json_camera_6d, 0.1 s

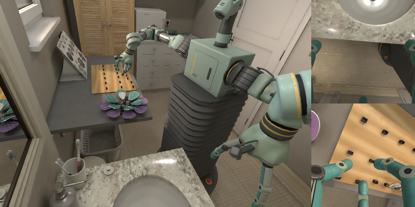R -233 -226 1163, -41 69 59, -21 -70 68, 41, tips 0 -28 147, 25 14 147, -25 14 147. L 229 177 425, -9 81 58, -79 -41 45, 142, tips 0 82 147, 71 -41 147, -71 -41 147. Base. Camera 645, 9 -81 -58
{"right": {"position": [-0.233, -0.226, 1.163], "rotation": [-0.889, -0.156, -0.430, -0.206, -0.702, 0.681], "gripper": 0.041, "thumb": [0.000, -0.028, 0.147], "index": [0.025, 0.014, 0.147], "middle": [-0.025, 0.014, 0.147]}, "left": {"position": [0.229, 0.177, 0.425], "rotation": [-0.605, 0.417, -0.678, -0.791, -0.410, 0.454], "gripper": 0.142, "thumb": [0.000, 0.082, 0.147], "index": [0.071, -0.041, 0.147], "middle": [-0.071, -0.041, 0.147]}, "base": [0.000, 0.000, 0.000]}

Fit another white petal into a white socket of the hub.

{"right": {"position": [-0.222, -0.273, 1.235], "rotation": [-0.666, -0.127, -0.735, -0.441, -0.728, 0.525], "gripper": 0.041, "thumb": [0.000, -0.028, 0.147], "index": [0.025, 0.014, 0.147], "middle": [-0.025, 0.015, 0.147]}, "left": {"position": [0.228, 0.177, 0.425], "rotation": [-0.605, 0.416, -0.679, -0.791, -0.409, 0.455], "gripper": 0.142, "thumb": [0.000, 0.082, 0.147], "index": [0.071, -0.041, 0.147], "middle": [-0.071, -0.041, 0.147]}, "base": [0.000, 0.000, 0.000]}
